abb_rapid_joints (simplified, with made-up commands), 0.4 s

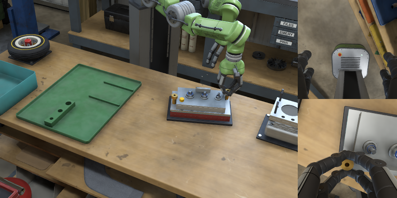R joints -5 26 41 37 133 130 -102, 630 -150 91, 0 0 -100, -49 -87 0, 0, tips 19 -4 145, 18 2 144, -18 3 145, -18 -3 145. L joints -27 -32 68 74 124 142 -119, 387 46 53, 0 0 -100, 0 -100 0, 126, tips 18 74 147, 18 -74 147, -18 -74 147, -18 74 147. Torso joints 727. Base. Camera 1514 -1117 984, -67 45 -60, 54 84 2
T_ROB_R: MoveAbsJ [-5.1,25.7,41.2,36.6,133.1,129.5,-102.5], v10, fine, tool0;
T_ROB_R: g_MoveTo 0.0;
T_ROB_R: Set_thumb [19.1,-4.2,145.0];
T_ROB_R: Set_index [18.4,2.3,144.1];
T_ROB_R: Set_middle [-18.4,3.4,144.7];
T_ROB_R: Set_ring [-18.4,-2.9,145.4];
T_ROB_L: MoveAbsJ [-26.6,-31.6,67.6,74.3,124.2,142.5,-119.2], v10, fine, tool0;
T_ROB_L: g_MoveTo 126.1;
T_ROB_L: Set_thumb [18.4,74.0,146.6];
T_ROB_L: Set_index [18.4,-74.1,146.5];
T_ROB_L: Set_middle [-18.4,-74.1,146.5];
T_ROB_L: Set_ring [-18.4,74.1,146.5];
Set_torso [726.6];
Set_base [0.0,0.0,0.0];

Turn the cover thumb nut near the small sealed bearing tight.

T_ROB_R: MoveAbsJ [-5.4,29.1,32.3,44.3,130.6,133.5,-47.6], v100, fine, tool0;
T_ROB_R: Set_thumb [18.7,23.5,125.7];
T_ROB_R: Set_index [18.4,-35.6,113.8];
T_ROB_R: Set_middle [-18.4,-35.7,113.4];
T_ROB_R: Set_ring [-18.4,37.6,112.7];
T_ROB_L: MoveAbsJ [-26.5,-31.6,67.5,74.3,124.2,142.4,-119.3], v10, fine, tool0;
Set_base [-0.2,0.0,0.0];
